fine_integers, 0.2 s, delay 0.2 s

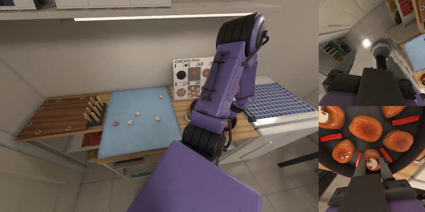R -24 -606 46, 0 0 -100, -29 -96 0, 44. L 492 320 405, 0 0 -100, 0 -100 0, 94. Base. Head -54 49. Camera 96 -63 612, 39 -54 -75, -81 -58 0
-2407,-60552,4628,-31043,4547,-12,4356,49237,31979,40526,-31416,1,-9,9400,0,0,0,-9479,8491

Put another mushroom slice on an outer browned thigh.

-2282,-60508,5629,-31050,4574,-14,4356,49227,31979,40535,-31414,2,-12,9400,0,6,3,-9477,8491
